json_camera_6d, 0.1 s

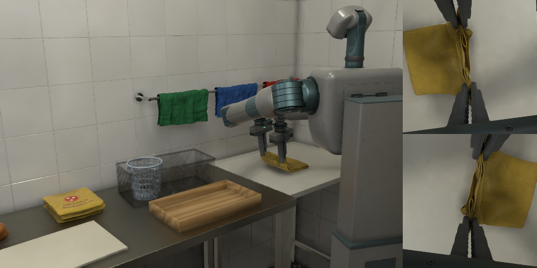R 426 138 2063, 14 92 36, 79 -32 52, 6. L 343 104 2169, 15 95 29, -80 29 -53, 6. Base. Camera 710, -2 -97 -24
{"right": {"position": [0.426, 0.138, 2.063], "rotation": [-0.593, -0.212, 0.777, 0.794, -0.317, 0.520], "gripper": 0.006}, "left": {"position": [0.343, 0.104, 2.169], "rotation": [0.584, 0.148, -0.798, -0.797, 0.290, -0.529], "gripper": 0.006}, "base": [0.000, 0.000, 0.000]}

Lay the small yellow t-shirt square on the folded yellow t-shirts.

{"right": {"position": [0.429, 0.123, 2.060], "rotation": [-0.592, -0.209, 0.778, 0.799, -0.276, 0.534], "gripper": 0.006}, "left": {"position": [0.347, 0.095, 2.169], "rotation": [0.584, 0.147, -0.798, -0.800, 0.268, -0.536], "gripper": 0.005}, "base": [0.000, 0.000, 0.000]}
